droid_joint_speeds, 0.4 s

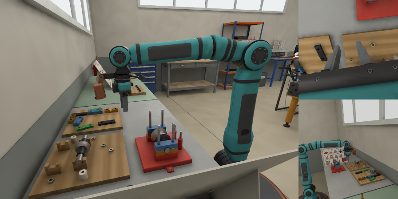R joints 11 -3 97 0 85 -17, 617 -104 1013, 0 0 -100, -11 99 0, 38. Base. Camera 667 551 1282, -23 -91 -34, -97 25 -1

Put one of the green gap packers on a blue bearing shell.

[0.12, 0.37, -0.28, 0.01, -0.08, -0.30, 0.66, 0.000, 0.000, 0.000]
